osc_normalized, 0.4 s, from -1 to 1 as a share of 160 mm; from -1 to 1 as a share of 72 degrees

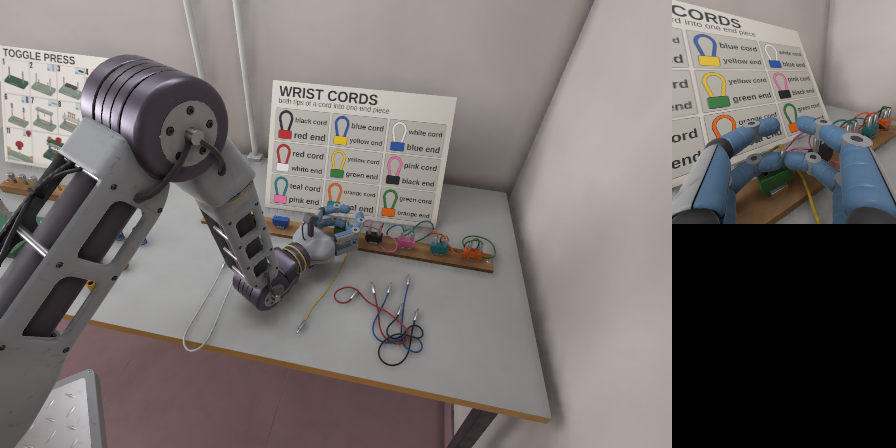R 953 267 65, 95 32 0, 32 -95 1, 17, tips 18 -11 141, 18 21 144, -18 8 131, -18 -9 131. Camera 601 -259 622, 38 63 -67, 87 -49 3

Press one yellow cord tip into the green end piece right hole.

[-0.002, 0.001, 0.029, 0.000, 0.000, 0.000, 0.67, 0.000, -0.013, 0.000, 0.000, 0.000, 0.003, 0.000, 0.119, 0.077, 0.000, -0.126, 0.080]
